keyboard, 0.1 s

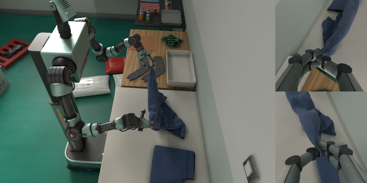R 97 1113 718, 55 75 37, 82 -41 -39, 0, tips 0 -8 146, 12 3 147, -12 4 148. L 110 1021 1154, 52 72 -46, -85 38 -36, 0, tips 0 -3 143, 12 -8 149, -12 -8 142. Base. Camera 1336, 1 74 67, 100 -1 0

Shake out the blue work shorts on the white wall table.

R> a14 f7 s1 k1 q1 j1 L> a15 f9 s1 i1 e1 j1
